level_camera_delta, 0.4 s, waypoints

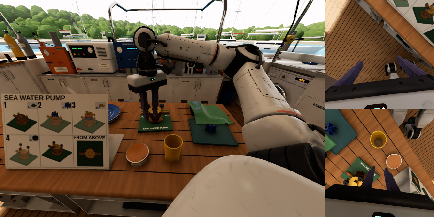R -50 262 364, 0 100 -1, -76 -1 -65, 34. L -468 286 0, 0 100 0, 69 0 72, 128. Base. Head -46 33. Camera 446, 0 54 84, 100 0 0

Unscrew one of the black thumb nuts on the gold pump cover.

R507501544500599499500 L500500500 B500500500
